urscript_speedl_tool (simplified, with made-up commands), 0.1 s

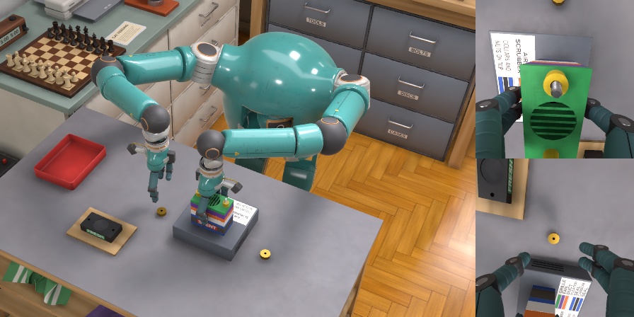R -170 1256 1228, 0 100 -1, 21 1 98, 69, tips 0 -44 146, 12 43 147, -12 42 146. L -28 1267 1151, 1 100 -1, -45 0 -90, 58, tips 0 37 145, 12 -38 146, -12 -38 146. Base. Camera 1366, 2 68 73, 100 -3 0

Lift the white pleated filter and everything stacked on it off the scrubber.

right: speedl(in_tool([0.013, 0.025, -0.175, -0.07, -0.02, 0.72]), a=5)
right: rq_move(110)
right: set_thumb([0.000, 0.000, 0.000])
right: set_index([0.000, 0.000, 0.000])
right: set_middle([0.000, 0.000, 0.000])
left: speedl(in_tool([0.000, 0.000, 0.000, 0.00, 0.00, 0.00]), a=5)
left: rq_move(126)
left: set_thumb([0.000, 0.000, 0.000])
left: set_index([0.000, 0.000, 0.000])
left: set_middle([0.000, 0.000, 0.000])
set_base([0.000, 0.000, 0.00])
